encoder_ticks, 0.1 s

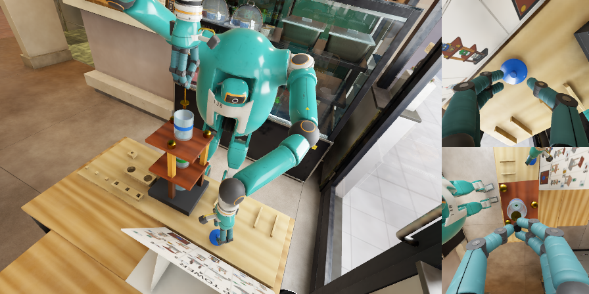R joints 125 55 -73 91 120 -104 80, 424 -94 500, -1 0 -100, 98 -20 -1, 1, tips 0 -10 145, 12 10 147, -12 6 146. L joints 82 28 -78 53 -98 74 -104, 579 110 66, 0 0 -100, -83 -55 0, 39, tips 0 28 146, 12 -27 147, -12 -27 147. Torso joints 468. Base. Camera 923 95 751, -74 -9 -67, -25 96 15
3472,2671,1213,3087,3409,868,2960,1,0,-10,145,12,10,147,-12,6,146,2986,2368,1164,2653,938,2891,865,39,0,28,146,12,-27,147,-12,-27,147,468,0,0,2048

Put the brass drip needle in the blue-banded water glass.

3463,2674,1213,3102,3402,880,2966,0,0,-3,141,12,4,144,-12,1,144,2987,2369,1164,2656,937,2892,866,38,0,28,145,12,-28,147,-12,-27,146,469,0,0,2048
